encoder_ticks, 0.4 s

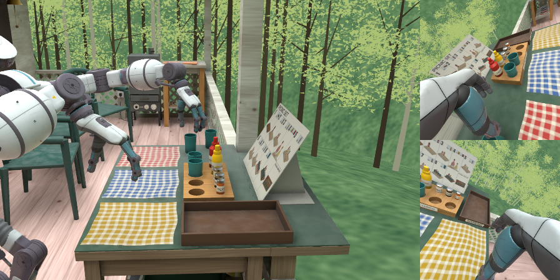R joints 122 48 -69 125 63 -96 70, 683 -119 198, 0 0 -100, 100 0 0, 119, tips 21 -14 152, 30 130 154, 6 130 155. L joints 125 83 -79 100 98 -64 -12, 707 522 156, 0 1 -100, -89 46 0, 78, tips 21 -9 153, 34 -107 155, 9 -107 155. Torso joints 288. Base. Camera 1215 -1056 633, -24 92 -31, 97 26 1
3440,2594,1267,3467,2763,955,2847,119,21,-14,152,30,130,154,6,130,155,3468,2997,1151,3187,3166,1322,1917,78,21,-9,153,34,-107,155,9,-107,155,288,0,0,2048

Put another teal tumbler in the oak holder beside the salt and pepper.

3440,2593,1267,3466,2763,955,2847,119,21,-14,152,30,130,154,6,130,155,3433,3043,1163,3134,3217,1324,1806,78,21,-9,153,34,-107,155,9,-107,155,288,0,0,2048
